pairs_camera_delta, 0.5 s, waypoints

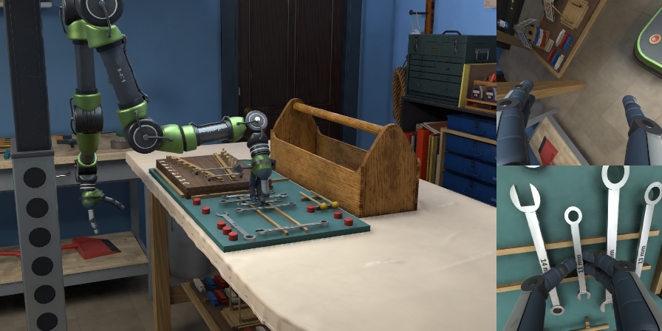R 35 110 1850, -4 94 33, -36 -32 88, 6, tips 0 -11 146, 12 11 147, -12 12 147. L -572 219 2440, 49 77 41, -52 64 -57, 126, tips 0 75 145, 12 -74 147, -12 -74 147. Base. Camera 1528, 0 -97 -23

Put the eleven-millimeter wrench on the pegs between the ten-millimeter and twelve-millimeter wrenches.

R: position x=-4 y=-20 z=+3 rotation rx=+3.8 ry=+6.4 rz=+1.6 grip=-6 thumb thumb_x=+0 thumb_y=+16 thumb_z=-8 index index_x=+0 index_y=-13 index_z=-5 middle middle_x=+0 middle_y=-12 middle_z=-5 | L: position x=+0 y=+0 z=+0 | base forward=+0 left=+0 turn_left=+0.0
